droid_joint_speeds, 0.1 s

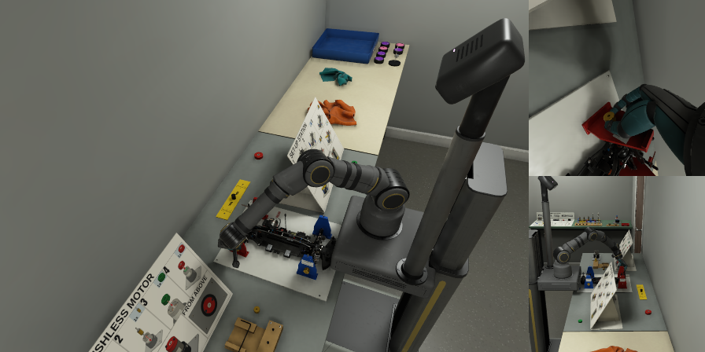R joints -27 55 16 76 124 -60 -123, 505 219 51, -25 -48 -84, 96 -1 -28, 4, tips 13 28 104, 16 53 105, 6 37 59. Torso joints 584. Base. Camera 74 822 1066, 32 -66 -68, -92 -39 -6

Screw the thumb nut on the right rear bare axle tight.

[-1.18, 0.16, -0.90, 0.83, -1.86, -0.45, 3.17, 1.00, 0.000, 0.000, 0.000, 0.000, 0.000, 0.000, 0.000, -0.001, -0.013, 0.000, 0.000, 0.000, 0.00]
